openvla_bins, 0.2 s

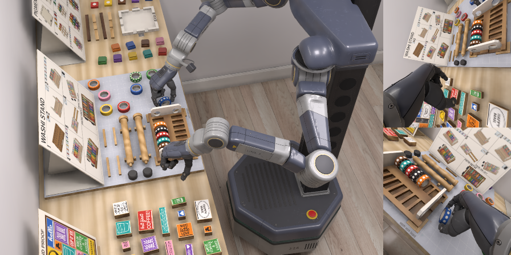R -100 -96 1952, 9 75 66, -90 35 -28, 28, tips 15 17 125, 15 76 126, 7 43 74, -10 41 65, -21 39 59. L -53 133 1604, -17 82 54, 83 41 -37, 34, tips 15 -13 124, 15 -80 126, 6 -44 74, -10 -40 66, -21 -39 60. Base. Camera 1476, -2 -64 -77

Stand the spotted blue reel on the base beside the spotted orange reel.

128 122 119 129 126 133 32 128 130 128 128 126 128 128 128 128 128 128 128 128 128 128 128 128 128 128 128 128 90 128 128 128 128 128 128 128 128 128 128 128 128 128 128 128 128 128 128
